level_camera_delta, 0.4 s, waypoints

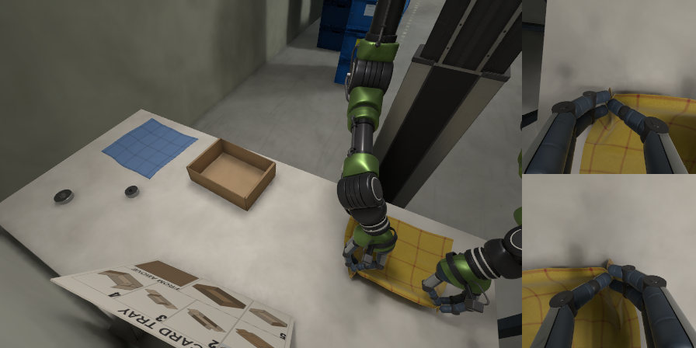R 246 640 232, -11 97 -22, -88 0 47, 0, tips 0 -6 143, 12 7 145, -12 7 145. L 419 639 143, -2 96 -27, -90 10 43, 0, tips 0 6 143, 12 -7 145, -12 -7 145. Base. Camera 693, -1 76 66, 100 2 0

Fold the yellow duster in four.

R501487513479500512500t500507497i500494498m500494498 L510487509478499510500t500493497i500506497m500507498 B500500500
